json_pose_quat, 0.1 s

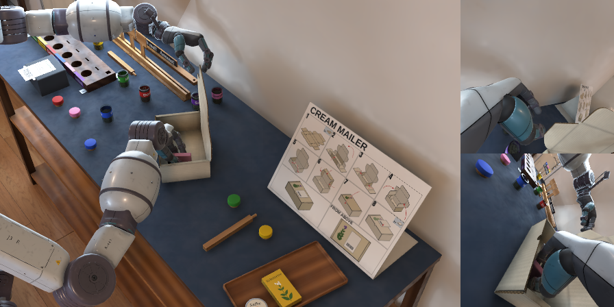R 723 58 40, 40 -10 -91, 24 97 0, 24, tips 21 36 153, 30 80 154, 6 79 154. L 873 302 181, 0 -88 -47, -100 0 0, 24, tips 21 -36 153, 29 -80 154, 6 -80 154. Base. Camera 453 -1179 1324, 24 66 -71, 94 -34 0
{"right": {"position": [0.723, 0.058, 0.040], "rotation": [0.211, 0.120, 0.970, -0.026], "gripper": 0.024, "thumb": [0.021, 0.036, 0.153], "index": [0.030, 0.080, 0.154], "middle": [0.006, 0.079, 0.154]}, "left": {"position": [0.873, 0.302, 0.181], "rotation": [0.363, 0.608, -0.605, 0.364], "gripper": 0.024, "thumb": [0.021, -0.036, 0.153], "index": [0.029, -0.080, 0.154], "middle": [0.006, -0.080, 0.154]}, "base": [0.000, 0.000, 0.000]}

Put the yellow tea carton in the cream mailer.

{"right": {"gripper": 0.027, "thumb": [0.021, 0.034, 0.153], "index": [0.030, 0.082, 0.154], "middle": [0.006, 0.082, 0.154]}, "left": {"position": [0.873, 0.303, 0.180], "thumb": [0.021, -0.035, 0.153]}}
